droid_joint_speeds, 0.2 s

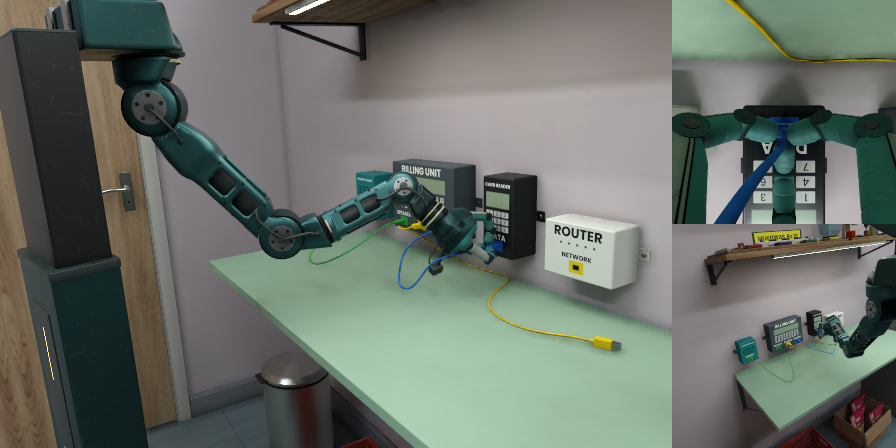R joints 35 33 80 -20 -69 -64, 628 -372 96, 85 -19 -50, 44 79 43, 10, tips 0 -15 135, 11 6 133, -11 6 135. Torso joints 661. Base. Camera -345 -996 420, 64 74 -22, 75 -66 -6

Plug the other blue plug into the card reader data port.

[0.04, -0.07, 0.17, 0.04, -0.07, -0.06, 0.84, 0.000, -0.009, 0.003, 0.014, 0.009, 0.004, -0.008, 0.005, 0.001, 0.000, 0.001, 0.000, 0.00]
